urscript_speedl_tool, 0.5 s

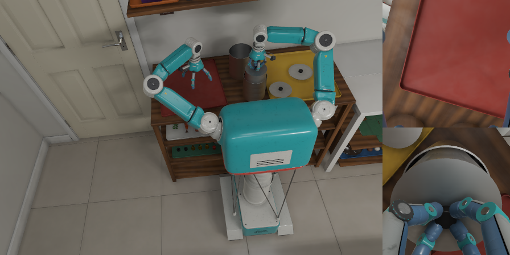R 241 1052 1154, -1 100 3, -100 -1 -6, 14, tips 0 -14 121, 14 0 122, 0 14 122, -14 0 122. L -84 1079 1137, 0 100 -1, -96 0 28, 126, tips 0 79 119, 79 0 119, 0 -79 119, -79 0 119. Base. Camera 1267, -9 80 59, 99 11 0

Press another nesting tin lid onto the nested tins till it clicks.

speedl(in_tool([0.002, -0.005, 0.121, 0.00, 0.00, 0.00]), a=5) # right
rq_move(254) # right
set_thumb([0.000, 0.000, 0.000]) # right
set_index([0.002, 0.000, 0.000]) # right
set_middle([0.002, 0.000, -0.002]) # right
set_ring([0.000, 0.000, 0.000]) # right
speedl(in_tool([0.000, 0.000, 0.000, 0.00, 0.00, 0.00]), a=5) # left
rq_move(0) # left
set_thumb([0.000, 0.000, 0.000]) # left
set_index([0.000, 0.000, 0.000]) # left
set_middle([0.000, 0.000, 0.000]) # left
set_ring([0.000, 0.000, 0.000]) # left
set_base([0.000, 0.000, 0.000])
